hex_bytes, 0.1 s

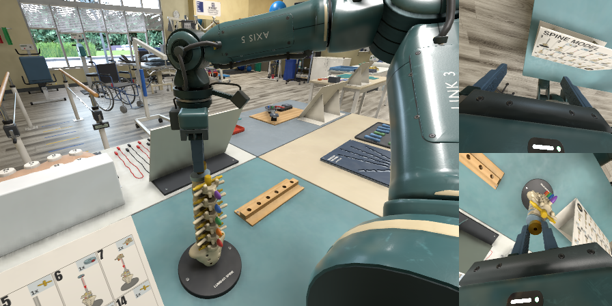R -63 223 387, 0 100 0, 9 0 -100, 25. L -443 162 -34, 0 100 0, 76 0 65, 110. Base. Head -41 28. Camera 542, 0 46 89, 100 0 0

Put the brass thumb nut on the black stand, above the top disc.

8008008007FD8007EDADB800800800800800800000800800800800800
